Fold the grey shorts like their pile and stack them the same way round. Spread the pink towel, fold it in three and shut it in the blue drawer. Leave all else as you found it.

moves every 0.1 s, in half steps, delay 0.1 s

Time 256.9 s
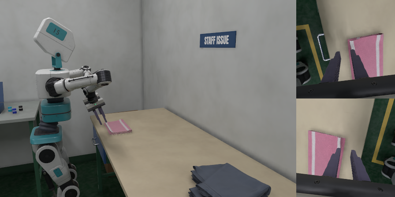C512 R418638676532594511412534468028e434546610 L399638730532594512588466532028e362554793

B456500499
L496496499 B449500499
B447500499
B452500499
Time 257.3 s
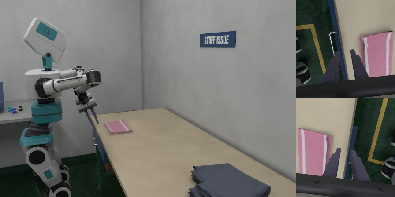C512 R401638670532594511411534468028e418546604 L382638724532594512589466531028e346554787

B462500500
B476500500
B491500500
hold
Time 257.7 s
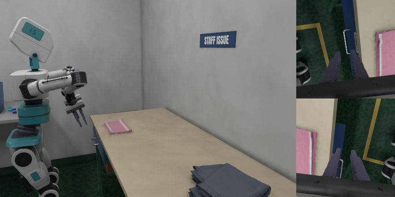C512 R384638664533594511412535468028e400546598 L365638718533594512588465531028e329554781

hold
hold
hold
hold
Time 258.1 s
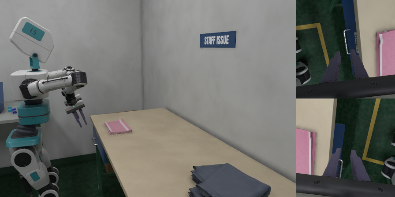C512 R385638664532594511411534468028e401546598 L366638718532594512589466531028e329554781

hold
B498500500
B489500500
B475500500
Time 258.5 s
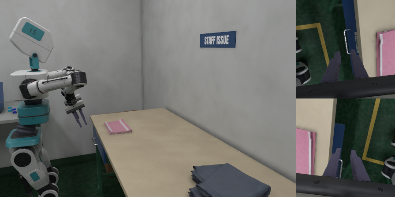C512 R384638664532594511411534468028e401546598 L365638718532594512589466531028e329554781

B463500500
B461500500
B470500500
B486500500
